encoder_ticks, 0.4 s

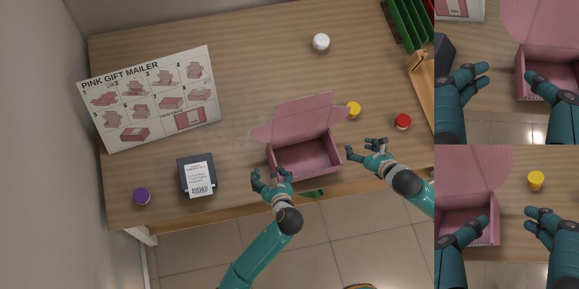R joints 38 40 -13 122 23 -93 135, 548 -255 956, 72 -3 -69, -12 -99 -8, 50, tips 0 -34 146, 12 33 147, -12 33 147. L joints 52 22 -34 109 11 -89 138, 572 43 945, 74 -14 -66, -13 -99 7, 50, tips 0 34 146, 12 -33 146, -12 -33 146. Torso joints 471. Base. Camera 308 310 2146, 32 -12 -94, -35 -94 0
2476,2499,1905,3433,2309,992,3583,50,0,-34,146,12,33,147,-12,33,147,2644,2296,1665,3293,2179,1038,3620,50,0,34,146,12,-33,146,-12,-33,146,471,0,0,2048

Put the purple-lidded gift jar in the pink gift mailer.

2474,2498,1903,3430,2307,995,3583,51,0,-34,146,12,34,147,-12,33,147,2618,2350,1741,3304,2188,959,3653,70,0,44,146,12,-43,146,-12,-43,146,471,0,0,2048
